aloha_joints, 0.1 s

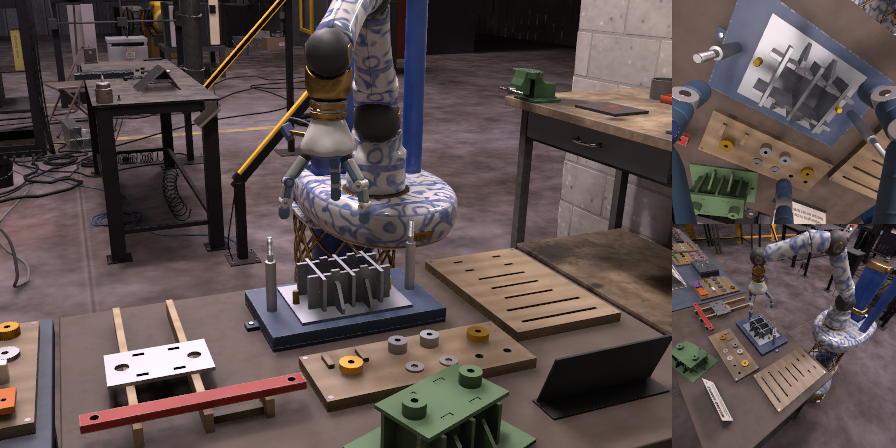R joints 30 28 -3 84 1 68 -124, 486 -269 1025, 0 -1 -100, -1 100 -1, 134, tips 0 -75 147, 65 38 146, -65 37 146. Torso joints 519. Base. Camera 1552 -644 1388, -89 32 -33, 34 94 0
[0.526, 0.482, -0.051, 1.465, 0.019, 1.190, -2.157, 0.94, 0.000, -0.075, 0.147, 0.065, 0.038, 0.146, -0.065, 0.037, 0.146, 0.519, 0.000, 0.000, 0.000]

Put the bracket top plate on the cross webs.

[0.527, 0.485, -0.050, 1.460, 0.020, 1.192, -2.158, 0.95, 0.000, -0.075, 0.146, 0.065, 0.038, 0.146, -0.065, 0.037, 0.146, 0.519, 0.009, -0.038, 0.001]
